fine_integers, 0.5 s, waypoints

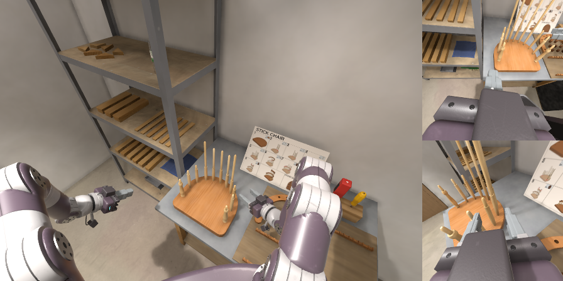R 453 -289 967, 88 31 -36, 30 -95 -7, 54. L 511 223 1074, 50 -65 -57, -81 -59 -3, 0. Base. Camera 24 -19 1774, 71 -16 -69, -22 -98 0
45270,-28912,96695,-23919,-3167,-16293,5422,51106,22275,107414,22046,-11447,11695,0,0,0,0

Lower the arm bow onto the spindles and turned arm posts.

44084,-40907,96636,-29335,1713,-12689,5422,51036,22336,107415,22051,-11451,11694,37,3,-2,-1
